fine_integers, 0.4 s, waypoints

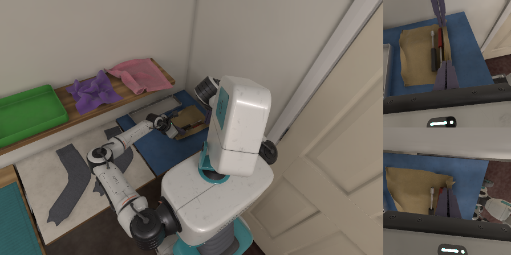R 449 -356 44, -1 8 -100, -100 4 1, 2. L 456 -187 47, -2 -67 -74, -100 4 0, 2. Base. Camera -114 309 1020, 45 -44 -77, -58 -80 12
44942,-35618,4368,-21455,22229,942,206,45564,-18692,4726,17539,-18229,6764,166,0,0,0

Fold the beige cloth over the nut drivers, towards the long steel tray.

49652,-35690,3684,-21553,22322,618,2407,50360,-18830,4036,17510,-18235,6702,2366,-5,9,-1
